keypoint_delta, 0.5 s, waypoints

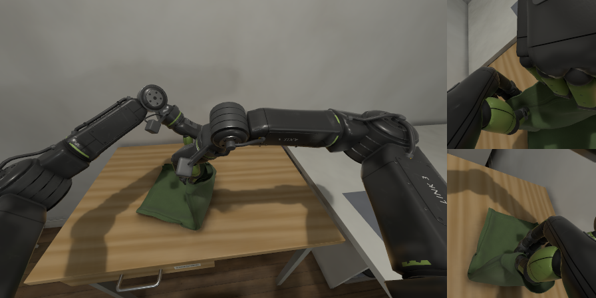R -90 330 281, -1 100 1, -87 -1 49, 0, tips 17 47 121, 19 60 126, 5 54 124, -13 51 122, -27 53 109. L -82 342 399, 0 100 0, -99 0 -11, 0, tips 16 -45 121, 19 -61 126, 3 -55 125, -13 -52 122, -28 -54 109. Base. Head -6 38. Camera 1325, 0 61 79, 100 0 0

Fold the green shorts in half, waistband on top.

R455515501504500498504500498t502519490i501480492m500494497r500500500l500500500 L454513501509501502509500501t502479489i501520492m501507497r500499500l500500500 B500500500
